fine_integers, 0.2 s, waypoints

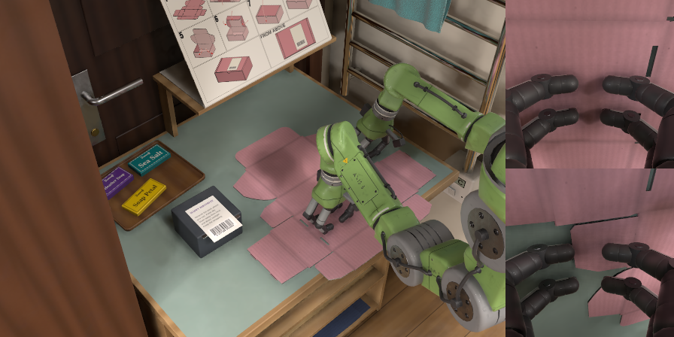R 638 -126 7, 21 24 -95, 1 97 24, 23, tips 19 -20 130, 18 19 131, -18 19 131, -18 -19 131. L 527 76 0, 1 0 -100, 1 100 0, 20, tips 18 18 130, 18 -18 130, -18 -18 130, -18 18 130. Base. Camera -138 783 1140, 57 -42 -71, -62 -78 -4
63774,-12627,705,449,29121,3566,2306,1865,-2036,13047,1842,1870,13058,-1842,1868,13058,-1842,-1898,13057,52687,7559,-17,226,31341,21,2025,1848,1826,13020,1842,-1799,13005,-1842,-1805,13023,-1842,1822,13030,0,0,0

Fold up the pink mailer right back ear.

63856,-12174,448,401,29116,3709,2259,1889,-1909,13116,1842,1890,13103,-1842,1890,13103,-1842,-1952,13056,52531,7581,-1199,205,31420,-10,2646,1847,2028,13343,1842,-2117,13335,-1842,-2116,13258,-1842,2029,13258,16,-4,2
